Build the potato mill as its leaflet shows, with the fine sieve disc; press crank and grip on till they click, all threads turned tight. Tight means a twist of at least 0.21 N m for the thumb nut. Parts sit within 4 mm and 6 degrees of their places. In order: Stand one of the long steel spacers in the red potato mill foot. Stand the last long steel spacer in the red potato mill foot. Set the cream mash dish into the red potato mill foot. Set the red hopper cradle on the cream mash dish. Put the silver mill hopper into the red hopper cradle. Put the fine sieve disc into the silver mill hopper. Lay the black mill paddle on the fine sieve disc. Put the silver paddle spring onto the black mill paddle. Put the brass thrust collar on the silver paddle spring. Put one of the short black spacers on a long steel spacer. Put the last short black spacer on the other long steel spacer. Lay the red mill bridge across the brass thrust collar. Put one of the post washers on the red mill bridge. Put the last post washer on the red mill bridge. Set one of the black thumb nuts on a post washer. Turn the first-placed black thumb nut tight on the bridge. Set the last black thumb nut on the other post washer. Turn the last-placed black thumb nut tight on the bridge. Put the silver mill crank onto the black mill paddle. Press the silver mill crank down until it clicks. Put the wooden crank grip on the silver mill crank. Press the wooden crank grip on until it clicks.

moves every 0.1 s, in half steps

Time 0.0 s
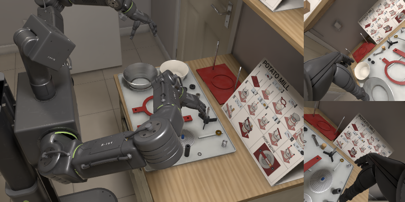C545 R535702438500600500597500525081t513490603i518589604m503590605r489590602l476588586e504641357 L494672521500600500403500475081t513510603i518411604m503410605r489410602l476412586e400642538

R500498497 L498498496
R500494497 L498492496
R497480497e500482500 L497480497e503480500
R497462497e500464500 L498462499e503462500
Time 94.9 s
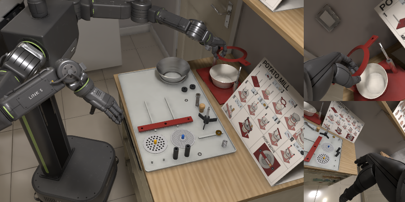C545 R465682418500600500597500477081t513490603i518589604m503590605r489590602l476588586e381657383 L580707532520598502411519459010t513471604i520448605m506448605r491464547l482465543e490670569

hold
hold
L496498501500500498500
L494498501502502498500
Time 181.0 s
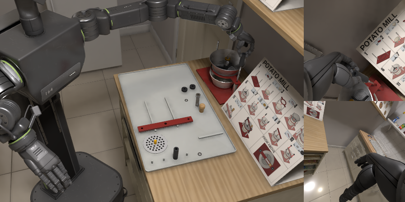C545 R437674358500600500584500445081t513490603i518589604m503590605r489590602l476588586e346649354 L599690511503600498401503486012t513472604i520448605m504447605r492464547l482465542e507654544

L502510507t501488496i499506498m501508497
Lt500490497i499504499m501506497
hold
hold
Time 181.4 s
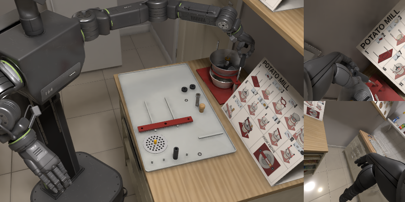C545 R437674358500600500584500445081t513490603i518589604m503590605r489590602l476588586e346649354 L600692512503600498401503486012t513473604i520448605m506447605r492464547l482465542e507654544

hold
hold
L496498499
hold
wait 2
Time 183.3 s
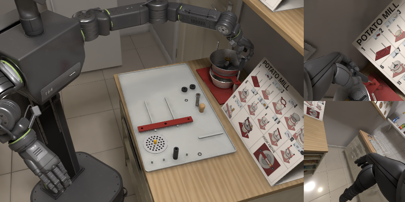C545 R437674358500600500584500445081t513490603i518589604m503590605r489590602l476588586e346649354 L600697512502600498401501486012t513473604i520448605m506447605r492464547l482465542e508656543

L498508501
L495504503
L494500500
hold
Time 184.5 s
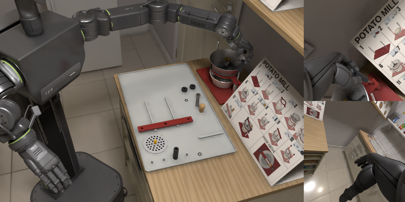C545 R437674358500600500584500445081t513490603i518589604m503590605r489590602l476588586e346649354 L600699512502600498401501486012t513473604i520448605m506447605r492464547l482465542e508657543

L498526501
L498544501
L498556501
L498558501
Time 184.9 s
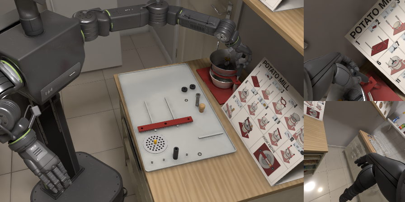C545 R437674358500600500584500445081t513490603i518589604m503590605r489590602l476588586e346649354 L600706512502600498401501486012t513473604i520448605m506447605r492464547l482465542e508659543

L499552502
L499538502
L498526501
L498514501t501487496m499507498
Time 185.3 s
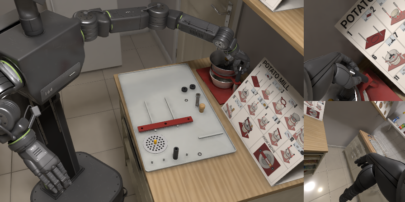C545 R437674358500600500584500445081t513490603i518589604m503590605r489590602l476588586e346649354 L600714512502600498401501486012t513473604i520449605m506447605r492464547l482465542e508662542

Lt501488496i500503499m499506498
Lt501487496i500504499m499507498
L499504502t501485495i499505498m500508497
Lt502484494i499506498m500509496
Lt501488496i499505499m500507498
L499502502t500496499i500501500m500502499
Lt500501500i500499500m500499500
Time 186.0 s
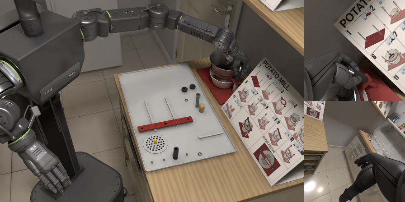C545 R437674358500600500584500445081t513490603i518589604m503590605r489590602l476588586e346649354 L600714512502600498401502486013t513473604i520449605m505447605r492464547l482465542e508662542

Lt500501500i500498500m500498500
L498498501t500501500i500497500m500498500
L498476501t500502500i500497500m499497500
L494450498t500505500i500494500m500495500r500501501l500500501
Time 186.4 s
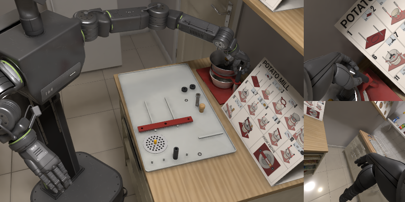C545 R437674358500600500584500445081t513490603i518589604m503590605r489590602l476588586e346649354 L600713512502600498401501485019t513476604i520445605m505444605r492464547l482465542e508662542

L485420486500504500500t499506500r500500503l501502502
L473402470500510500500r500501503l500501503e496462515
L454404450500516500500r500501506l501502504
L437420428499518502500l500501505
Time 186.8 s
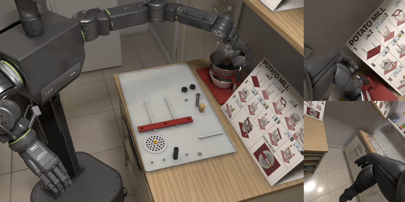C545 R437674358500600500584500445081t513490603i518589604m503590605r489590602l476588586e346649354 L595697506502600498400502492028t513481604i520441605m505441605r492465552l482467546e507656545

L425446413501520502500r500501504
L419468403502522501500
L416488400500524500500l500500501
L414502399499526502500r500500501
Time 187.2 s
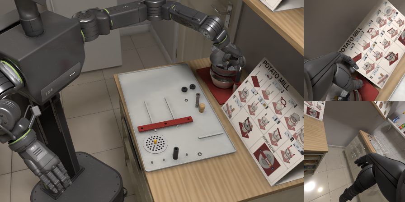C545 R437674358500600500584500445081t513490603i518589604m503590605r489590602l476588586e346649354 L580691489502600499400502505028t512481604i520441605m505441605r492466555l482468549e505655547

L412514399499528502500
L412522399499528502500e511500484
L414528399499528502500
L415532402499528502500
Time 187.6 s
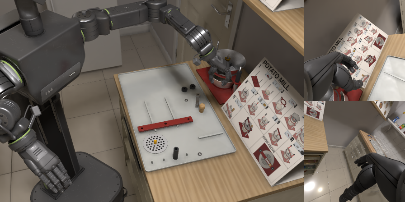C545 R437674358500600500584500445081t513490603i518589604m503590605r489590602l476588586e346649354 L565695471501600499403502522028t512481604i520441605m505441605r492466555l482468550e507655545

L417540402501528502500
L419542405499528502500
L419548405499528502500
L420550407499526502500
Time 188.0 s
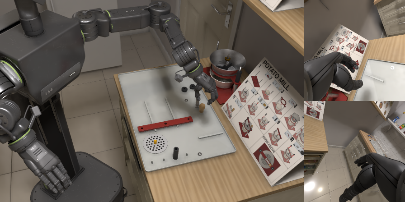C545 R437674358500600500584500445081t513490603i518589604m503590605r489590602l476588586e346649354 L550703453501600499408501539028t512481604i520441605m505441605r492466555l482468550e510658538

L421554410500526500500e519522439
L423558412500524500500e518522436
L425562413500522500500
L428568416500520500500
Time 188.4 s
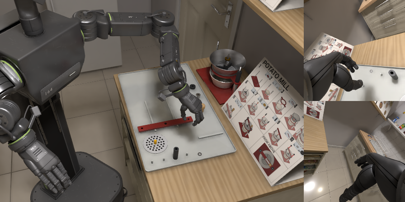C545 R437674358500600500584500445081t513490603i518589604m503590605r489590602l476588586e346649354 L536714437500600500415500552028t512481604i520441605m505441605r492466555l482468550e513663527

L433572421500518500500
L440574431499516502500
L457568453
L474554474e497528466
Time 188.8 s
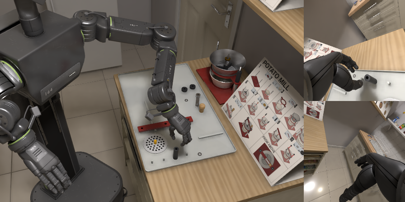C545 R437674358500600500584500445081t513490603i518589604m503590605r489590602l476588586e346649354 L526727426500600500419499559028t512481604i520441605m505441605r492466555l482468550e513671516

L486532490e498512483
L494514498
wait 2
L499498502
hold
L501498502
